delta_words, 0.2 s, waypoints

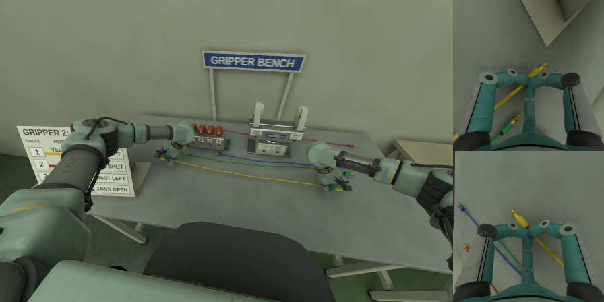R 460 588 333, 56 82 -11, -80 57 16, 1, tips 0 -8 130, 9 3 133, -8 2 133. L -307 592 498, -57 82 8, -81 -57 11, 2, tips 0 8 129, 9 -2 133, -9 -2 133. Base. Camera 625, 0 73 68, 100 0 0

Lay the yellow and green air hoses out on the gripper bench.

R left 2 up 1 near 45 tipaway 0 close 1t500505498i488495490m514494490 L left 5 up 2 near 59 tipaway 0 close 2t500498499i487505490m513505490 B500500500
